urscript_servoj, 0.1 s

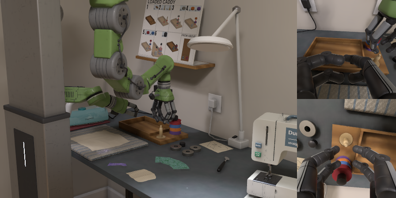R joints -16 -5 46 63 133 130 58, 491 -78 101, 0 0 -100, -2 100 0, 25, tips 18 -21 147, 18 21 146, -18 21 147, -18 -21 146. L joints -49 -39 22 105 109 57 -38, 428 40 129, 90 -8 -44, -9 -100 0, 0, tips 0 0 146, 18 -11 108, -18 -11 108, -18 11 108. Torso joints 749. Base. Camera -906 -1354 665, 69 68 -24, 70 -71 0
servoj([-0.2796, -0.0921, 0.7989, 1.1067, 2.3199, 2.2770, 1.0057]) # right
rq_move(203) # right
set_thumb([0.018, -0.021, 0.147]) # right
set_index([0.018, 0.021, 0.146]) # right
set_middle([-0.018, 0.021, 0.147]) # right
set_ring([-0.018, -0.021, 0.146]) # right
servoj([-0.8479, -0.6788, 0.3838, 1.8388, 1.9029, 0.9870, -0.6647]) # left
rq_move(255) # left
set_thumb([0.000, 0.000, 0.146]) # left
set_index([0.018, -0.011, 0.108]) # left
set_middle([-0.018, -0.011, 0.108]) # left
set_ring([-0.018, 0.011, 0.108]) # left
set_torso([0.749])
set_base([0.000, 0.000, 0.0000])

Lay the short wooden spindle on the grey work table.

servoj([-0.2726, -0.0851, 0.7797, 1.1257, 2.3109, 2.2899, 1.1385]) # right
set_index([0.018, 0.021, 0.147]) # right
set_ring([-0.018, -0.021, 0.147]) # right
set_middle([-0.018, -0.012, 0.108]) # left
set_ring([-0.018, 0.012, 0.108]) # left
set_base([0.000, 0.000, -0.0001])
